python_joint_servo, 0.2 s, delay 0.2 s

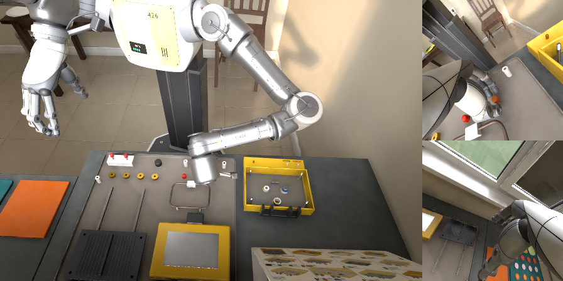R joints 106 40 -66 98 -104 94 -100, 561 38 442, 0 0 -100, 100 0 0, 104, tips 9 -10 133, 25 112 135, 7 113 135, -11 113 131. L joints 28 62 -45 121 98 -98 -103, 382 309 31, 0 0 -100, 95 32 0, 24, tips 15 -31 134, 26 -71 135, 7 -71 135, -11 -43 71. Torso joints 722. Base. Camera 856 467 836, -61 -20 -77, -30 95 0
right.servo_j([1.854, 0.690, -1.155, 1.706, -1.816, 1.641, -1.750])
right.gripper.move(0.104)
right.move_thumb(0.009, -0.010, 0.133)
right.move_index(0.025, 0.112, 0.135)
right.move_middle(0.007, 0.113, 0.135)
right.move_ring(-0.011, 0.113, 0.131)
left.servo_j([0.486, 1.086, -0.788, 2.115, 1.710, -1.714, -1.802])
left.gripper.move(0.024)
left.move_thumb(0.015, -0.031, 0.134)
left.move_index(0.026, -0.071, 0.135)
left.move_middle(0.007, -0.071, 0.135)
left.move_ring(-0.011, -0.043, 0.071)
torso.move(0.722)
base.move(0.000, 0.000, 0.000)

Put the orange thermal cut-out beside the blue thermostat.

right.servo_j([1.854, 0.690, -1.155, 1.707, -1.816, 1.641, -1.749])
left.servo_j([0.484, 1.085, -0.790, 2.115, 1.703, -1.712, -1.802])
left.gripper.move(0.018)
left.move_thumb(0.016, -0.035, 0.134)
left.move_index(0.026, -0.067, 0.135)
left.move_middle(0.007, -0.065, 0.135)
